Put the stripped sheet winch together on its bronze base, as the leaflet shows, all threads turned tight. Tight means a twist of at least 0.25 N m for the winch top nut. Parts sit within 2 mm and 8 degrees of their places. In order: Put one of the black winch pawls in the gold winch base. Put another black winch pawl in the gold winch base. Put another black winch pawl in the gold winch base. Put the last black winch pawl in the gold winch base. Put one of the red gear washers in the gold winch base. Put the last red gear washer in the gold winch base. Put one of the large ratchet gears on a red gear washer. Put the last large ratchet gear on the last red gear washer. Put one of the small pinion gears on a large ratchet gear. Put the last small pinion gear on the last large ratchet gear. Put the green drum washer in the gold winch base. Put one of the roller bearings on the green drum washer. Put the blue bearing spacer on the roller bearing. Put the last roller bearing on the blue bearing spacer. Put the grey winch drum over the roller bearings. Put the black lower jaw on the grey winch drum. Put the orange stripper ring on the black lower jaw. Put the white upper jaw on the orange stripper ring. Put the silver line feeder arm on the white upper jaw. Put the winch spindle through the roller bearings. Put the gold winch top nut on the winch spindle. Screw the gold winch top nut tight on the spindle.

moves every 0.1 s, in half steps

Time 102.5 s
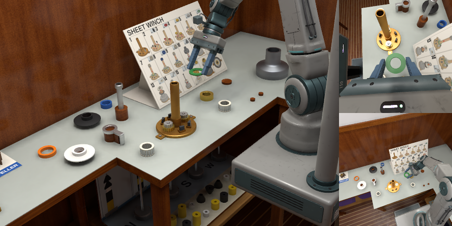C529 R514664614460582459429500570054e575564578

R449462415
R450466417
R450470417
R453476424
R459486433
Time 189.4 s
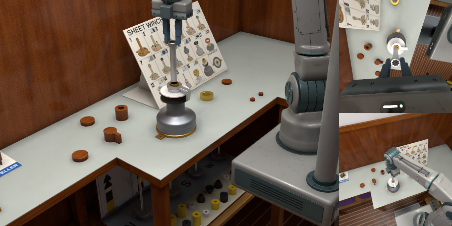C529 R497628587500600500589500455025e581559562

hold
hold
hold
R499496502
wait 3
R502502497
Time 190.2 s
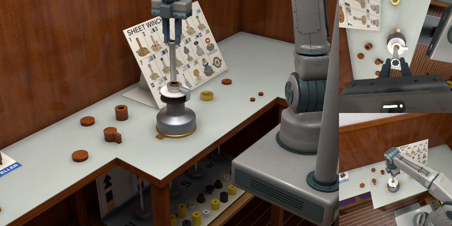C529 R497627587500600500589500455025e581559563

R503508495
R502510497
R501512498
R500516500
R500522500
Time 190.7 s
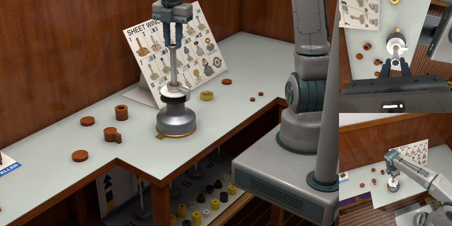C529 R497631586500600500589500455025e581559563

R500536500
R500552500
R500560500
R500560500
R501560498
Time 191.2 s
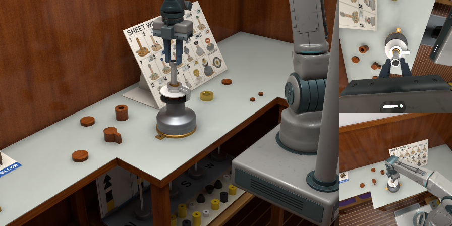C529 R497645586500600500589500455025e579560568

R501558498
R501554498
R499548497e488512535
R499532497
R499518497
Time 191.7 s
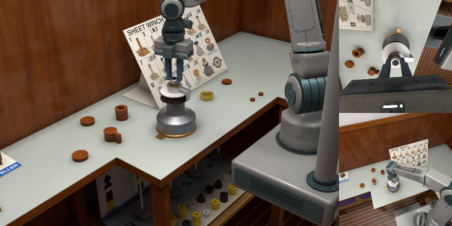C529 R497658587500600501589500455025e576562576

hold
hold
R499504497498500499510
R499504497498500499509
hold
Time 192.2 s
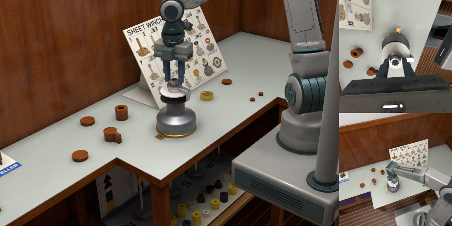C529 R497659586501600500589500455034e576563577

hold
hold
hold
R504482508
R509470516502498501500
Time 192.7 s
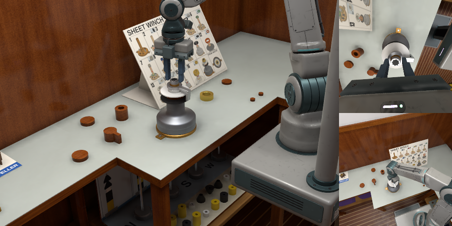C529 R498657587500600500589500455034e576563576

R515478527502496501500
R524500543500494500510
R535522565500492500500
R545538579500492500517
R549548584500490500500
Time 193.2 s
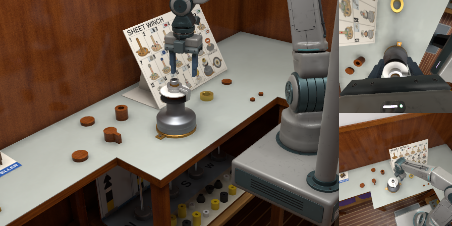C529 R506661602500600500592500461061e581562578

R548552586500490500507
R548554586502490501500
R548554586502490501500
R549556584500490500500
R547558583501490498500
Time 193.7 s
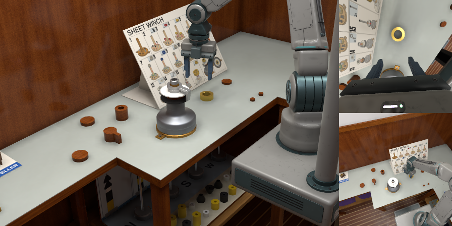C529 R519676625500600499595500470068e586568592

R543562575503492499500
R533562561502492501500
R520552538e509532547
R510540517
R502522504
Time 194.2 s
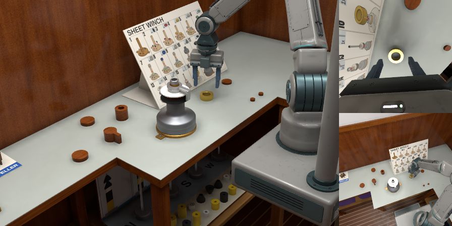C529 R526689636500600500597500474068e588576606

R500508500
hold
hold
R501516498
R501534498
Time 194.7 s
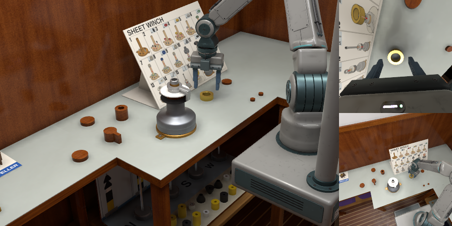C529 R526692636500600500597500474068e588577607

R501540498
R500536500
R498528499
R500520500
R500510500
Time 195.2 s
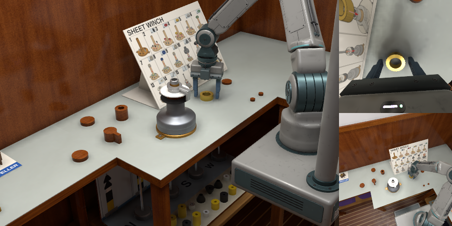C529 R526700636500600500597500474068e585581611

hold
hold
R500500500500500500469
hold
hold
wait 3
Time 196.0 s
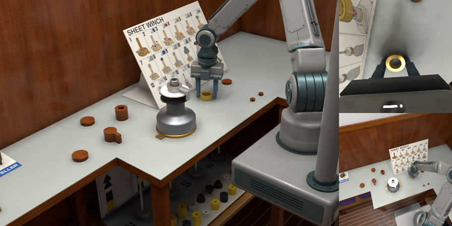C529 R526700636500600500597500474049e585581611

R498474496
R492446487
R480424465
R471416446
R463414434
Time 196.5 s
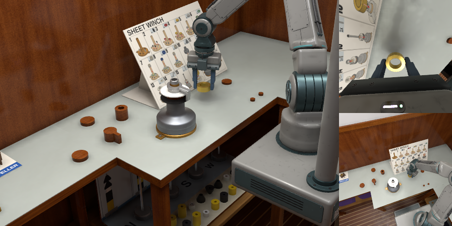C529 R522686630500600500597501474049e586573601

R459418429
R457422425
R455422423
R455424423498500499500
R455428423
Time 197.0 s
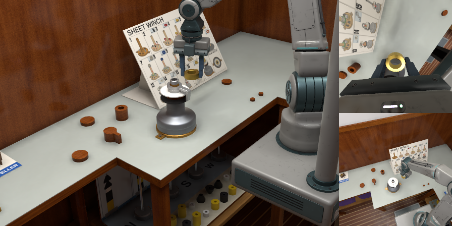C529 R510665610500600500597500474049e583564584

R456436422
R456442422
R459458426
R465474435
R476496454e488504507
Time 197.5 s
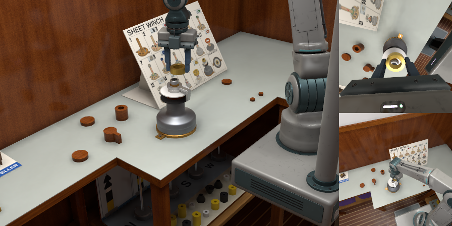C529 R499652590500600500597500474049e580561573

R485510473e490506518
R493512488e494504513
Re497500501
hold
hold
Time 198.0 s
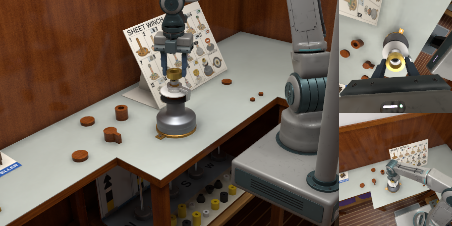C529 R497654586500600500597500474049e578562575

hold
hold
R499502502
R499508502
R499512502
R500514500
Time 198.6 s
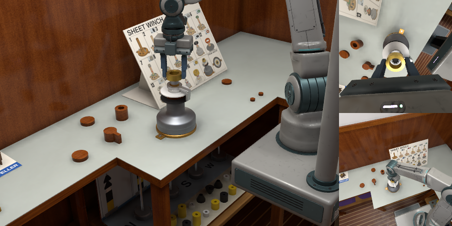C529 R497656587500600500597500474049e578562577

R500516500500498500500
R500516500
R500516500
R500514500
R500508500
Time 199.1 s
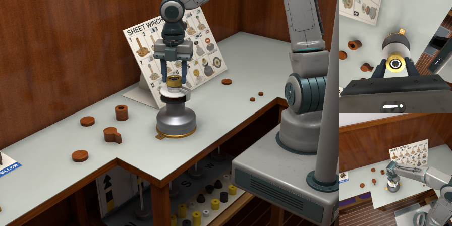C529 R497660587500600501597500475049e576563579

hold
hold
R500500500498546499500
R500500500498590499500
R500500500498610499500
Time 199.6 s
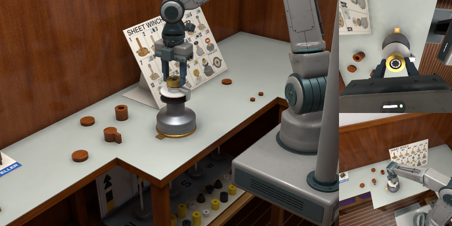C529 R497660586500600500578500438049e575563576

R500500500498610499500
R500502500498610499500
R500502500496610499500
R499502502496612499500e495500494
R499502502496610499500
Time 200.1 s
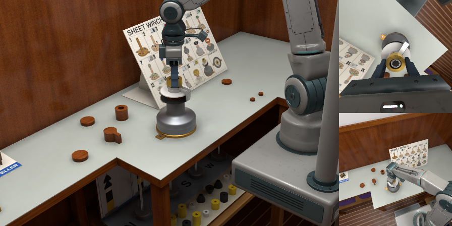C529 R497660586500600501488501401049e574561569

R499502502496610499500
R499502502496612499500
R499502504496612499500
R499502504497610501500
R499502504497610501500
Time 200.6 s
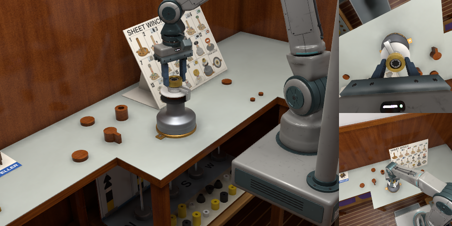C529 R497660586501600501409501458049e572561566

R501502506499612502500
R501502506499612502500
R501502506499610502500
R501502506499610502500e501500498
R503502507499612502500
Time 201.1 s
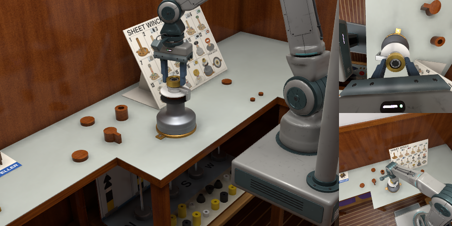C529 R497660586500600500416500555049e571561564

R503502507500612500500
R504502505500610500500
R504502505498610499500
R504502505498604499500
R504502505498566499500
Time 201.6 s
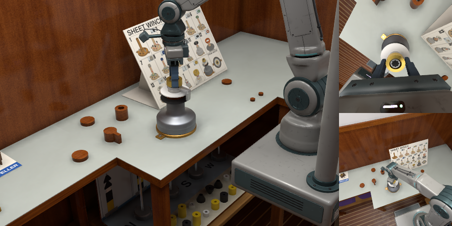C529 R497660586499600501497499600049e571560562

R505500503498524499500
R503500502498504499500
hold
hold
R503502502498498499510
R503502502498498499509
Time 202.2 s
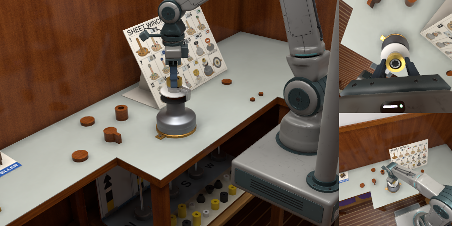C529 R497660586499600501502499600057e571560562

hold
hold
R500500500500498500500
R500500500500484500500
R498500499500464500500
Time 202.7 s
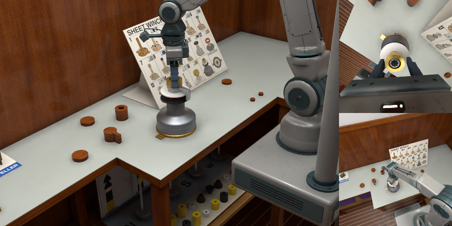C529 R497660586500600500493500600058e571561563

R498500499500436500500
R500500500500410500500
R500500500502396501500
R500500500502394501500
R500500500502394501500e505502513
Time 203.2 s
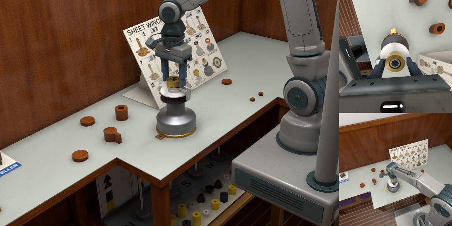C529 R497660586500600500420500561058e571561564

R502500501500394500500
R502500501500394500500
R500498500502394501500
R500498500502394501500
R500500500502394501500
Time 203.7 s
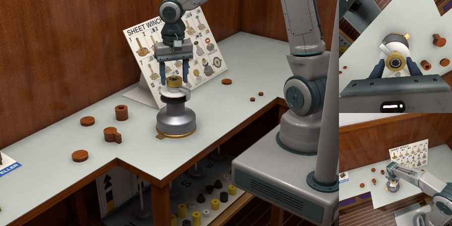C529 R497660586500600500405500468058e572561566

R500500500502394501500
R500500500503394499500
R500500500503394499500
R500500500500394500500
R500500500500394500500e506502519
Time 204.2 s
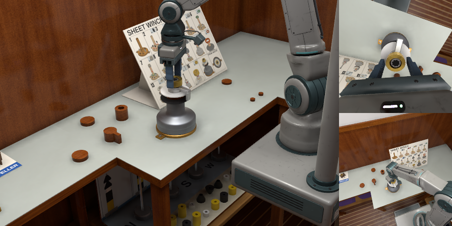C529 R497660586500600500464500407058e573561569

R500498500502394501500
R500498500502394501500
R500500500502394501500
R500500500502394501500
R500500500502394501500e508506527
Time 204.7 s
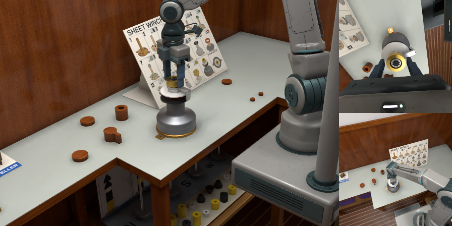C529 R497660586500600500565500424058e574562573

R500500500502394501500
R502500501500396500500
R500498500502396501500
R500498500502394501500
R500500500502394501500
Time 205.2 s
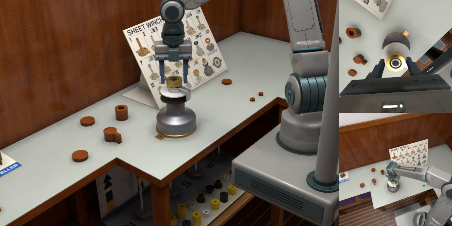C529 R497660586500600500599500511058e577565582

R500500500502402501500
R500500500502438501500
R501500498500476500500
hold
R500500500500502500479
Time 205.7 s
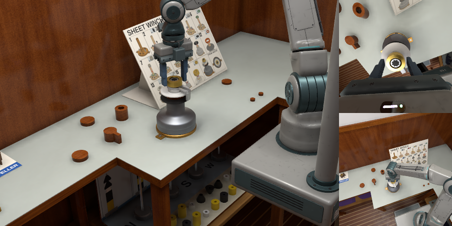C529 R497660586500600500588500547057e578567588

hold
hold
hold
R500500500500506500500
R500500500500544500500
R500500500498586499500
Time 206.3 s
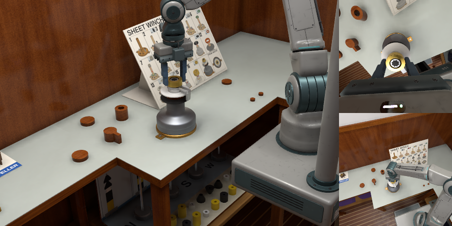C529 R497660586500600500594500535049e578566586

R500500500498606499500e490484457
R500500500498608499500
R500502500498608499500
R499502502498608499500
R499502502497608498500
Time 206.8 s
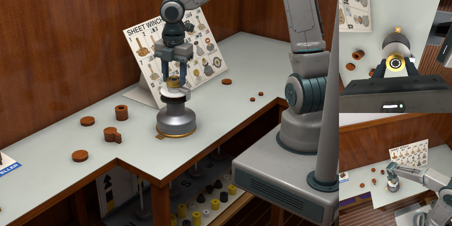C529 R497660586499600501581501441049e575562575

R499502502497610498500
R499502502497610498500
R499502502497608501500
R499502502496608499500e497500493
R499502502496610499500
